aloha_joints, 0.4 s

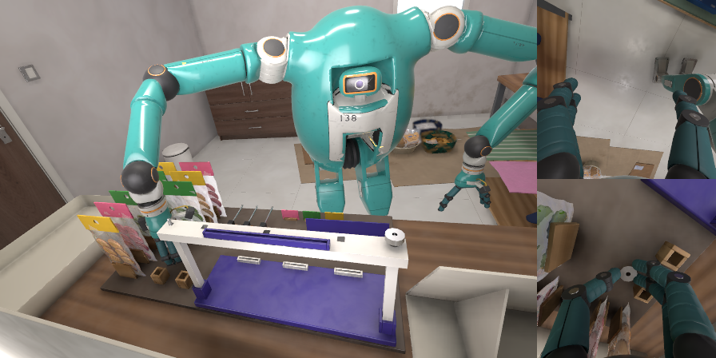R joints 60 89 -76 82 99 -61 -9, 417 -551 814, 1 -1 -100, 97 25 0, 15, tips 0 -16 145, 12 16 146, -12 16 146. L joints 26 75 -92 116 -161 42 -7, 117 364 589, 0 0 -100, -1 -100 0, 126, tips 0 75 145, 12 -74 147, -12 -74 147. Torso joints 473. Base. Camera 909 -218 1298, -85 -10 -52, -1 98 -18
[0.448, 1.313, -1.598, 2.026, -2.815, 0.731, -0.115, 1.00, 0.000, 0.075, 0.145, 0.012, -0.074, 0.147, -0.012, -0.074, 0.147, 1.046, 1.559, -1.328, 1.431, 1.730, -1.065, -0.157, 0.12, 0.000, -0.016, 0.145, 0.012, 0.016, 0.146, -0.012, 0.016, 0.146, 0.473, 0.000, 0.000, 0.000]

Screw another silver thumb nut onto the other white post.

[0.449, 1.313, -1.598, 2.025, -2.814, 0.731, -0.115, 1.00, 0.000, 0.075, 0.145, 0.012, -0.074, 0.147, -0.012, -0.074, 0.147, 1.171, 1.621, -1.246, 1.488, 1.742, -1.269, -0.114, 0.00, 0.000, -0.008, 0.142, 0.012, 0.011, 0.144, -0.012, 0.009, 0.144, 0.473, 0.000, 0.000, 0.000]
